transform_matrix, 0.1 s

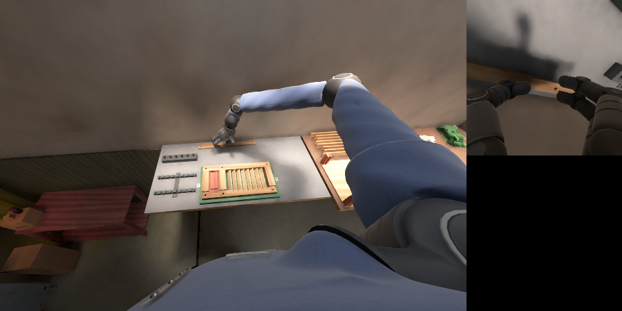R 868 -146 52, 23 22 -95, -19 97 18, 45, tips 0 -35 158, 15 33 160, -15 33 160. Base. Head -15 50. Camera 133 -27 837, 61 -16 -78, -26 -97 0
matrix: -0.955 -0.189 0.230 0.868 -0.138 0.965 0.221 -0.146 -0.264 0.179 -0.948 0.052; gripper: 0.045; thumb: 0.000 -0.035 0.158; index: 0.015 0.033 0.160; middle: -0.015 0.033 0.160
base: 0.000 0.000 0.000
head: -0.264 0.881

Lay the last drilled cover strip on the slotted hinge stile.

matrix: -0.948 -0.139 0.287 0.885 -0.067 0.967 0.245 -0.148 -0.312 0.213 -0.926 0.049; thumb: 0.000 -0.035 0.159
